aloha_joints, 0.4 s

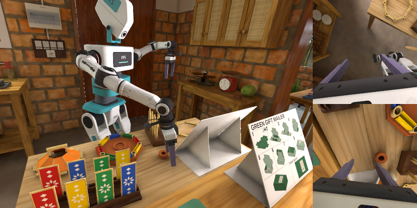R joints 81 28 -102 36 -75 64 150, 659 -319 55, 16 12 -98, -58 82 0, 85. L joints -15 108 29 118 -68 93 -145, 350 375 300, 0 0 -100, 0 -100 0, 128. Torso joints 374. Base. Camera 837 -899 538, -40 85 -35, 90 44 6
[-0.267, 1.888, 0.510, 2.055, -1.194, 1.623, -2.525, 1.00, 1.411, 0.483, -1.780, 0.623, -1.316, 1.121, 2.621, 0.66, 0.374, 0.000, 0.000, 0.000]

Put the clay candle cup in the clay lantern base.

[-0.265, 1.891, 0.513, 2.050, -1.188, 1.627, -2.527, 1.00, 1.460, 0.579, -1.847, 0.893, -1.320, 1.083, 2.600, 0.66, 0.371, 0.000, 0.000, 0.000]
